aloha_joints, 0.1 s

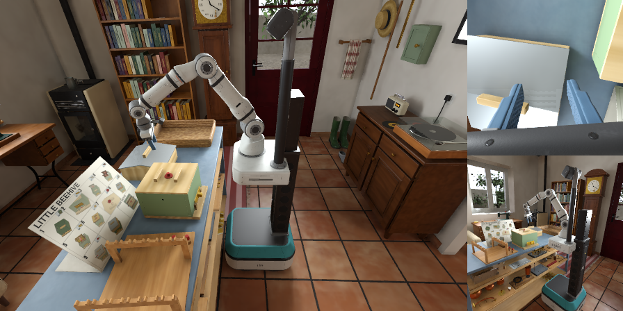R joints -17 29 93 -14 65 13, 590 108 1068, -4 -23 -97, -18 96 -22, 50. Torso joints 545. Base. Camera 105 1107 1647, 5 -83 -55, -100 -3 -4
[-0.289, 0.503, 1.621, -0.237, 1.131, 0.227, 0.45, 0.545, 0.000, 0.000, 0.000]

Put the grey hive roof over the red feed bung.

[-0.196, 0.543, 1.553, -0.079, 1.173, 0.318, 0.45, 0.545, 0.000, 0.000, 0.000]
